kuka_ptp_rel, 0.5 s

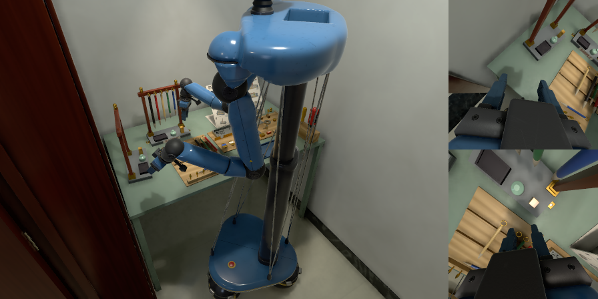R joints 18 16 88 5 -98 -23, 540 -349 968, 13 5 -99, 9 -100 -3, 31. L joints 16 -21 135 24 -79 -24, 421 222 1063, 62 -23 -75, -23 -97 11, 62. Torso joints 822. Base. Camera -141 995 1851, 24 -76 -61, -96 -29 -1

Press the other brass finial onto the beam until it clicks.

R: PTP_REL {A1 -0.11, A2 0.07, A3 -0.11, A4 -0.06, A5 0.03, A6 0.10}
L: PTP_REL {A1 0.14, A2 0.14, A3 -0.16, A4 0.10, A5 -0.07, A6 -0.10}
L: GRIP(61.3)
SET_base({forward -72.3, left -75.5, turn_left 0.22})
